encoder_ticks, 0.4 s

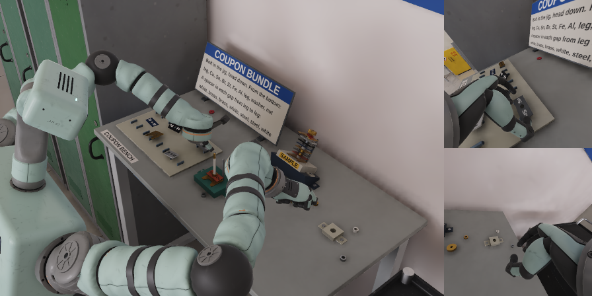R joints 146 92 -117 120 -132 86 -90, 571 -307 156, 29 24 -93, 65 -76 0, 11, tips 14 23 91, 14 56 92, 6 37 62. L joints 127 37 -115 86 -130 105 -43, 643 144 19, 42 0 -91, 0 -100 0, 35, tips 13 -6 94, 12 -72 95, 5 -36 62. Torso joints 119. Base. Camera -45 -854 937, 48 63 -61, 80 -60 0
3709,3094,720,3409,545,3022,1025,11,14,23,91,14,56,92,6,37,62,3497,2474,738,3029,568,3248,1558,35,13,-6,94,12,-72,95,5,-36,62,119,0,0,2048

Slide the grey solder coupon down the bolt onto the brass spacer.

3710,3094,720,3410,545,3022,1025,11,14,23,91,14,56,92,6,37,62,3478,2466,737,3021,560,3235,1572,36,14,-7,94,12,-73,95,5,-36,62,119,0,0,2048
